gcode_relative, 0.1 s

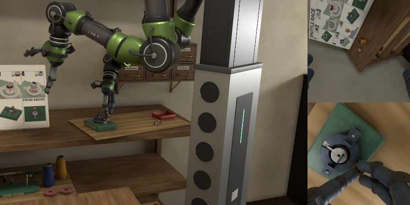R 520 -117 78, 1 0 -100, 45 -89 1, 0, tips 0 -11 144, 12 7 147, -12 6 146. L 450 300 310, 77 0 -64, -64 0 -77, 126, tips 0 75 145, 12 -74 147, -12 -74 147. Base. Camera -605 1052 512, 58 -78 -23, -80 -60 5

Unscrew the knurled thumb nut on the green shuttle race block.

T1 G91 G1 X-0.2 Y0.5 Z0.2 A0.0 B0.1 C12.9 S0.0
T1 M100 (index) 0.0 -1.0 -0.4
T1 M100 (middle) 0.0 -0.9 0.0
